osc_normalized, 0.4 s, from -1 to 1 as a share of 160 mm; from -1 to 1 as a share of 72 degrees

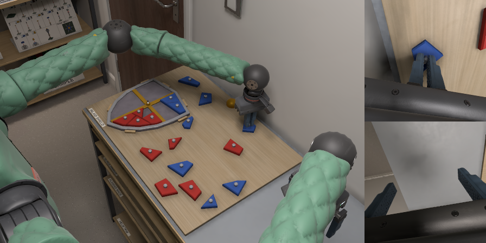R 622 -582 272, 0 0 -100, 0 100 0, 110. L 893 -120 40, 0 0 -100, -96 29 0, 8. Base. Camera 82 -834 1084, 42 58 -70, 81 -59 -1

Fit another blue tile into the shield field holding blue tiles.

[0.003, 0.001, -0.001, 0.000, 0.000, 0.000, -1.00, -0.017, 0.018, 0.183, 0.001, 0.002, -0.016, 1.00, 0.000, 0.000, 0.000]
